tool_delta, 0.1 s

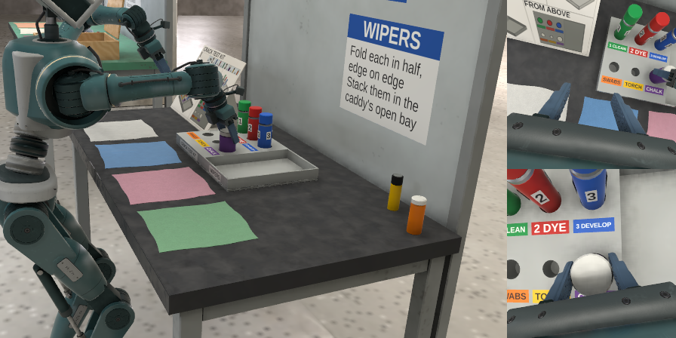R -45 559 1797, 34 90 25, 58 0 -81, 53. L -277 394 1971, 45 86 22, 43 0 -90, 66. Base. Camera 1500, 2 35 94, 100 -5 0

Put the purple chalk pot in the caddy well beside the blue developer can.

R499500503500500500496 L500500500
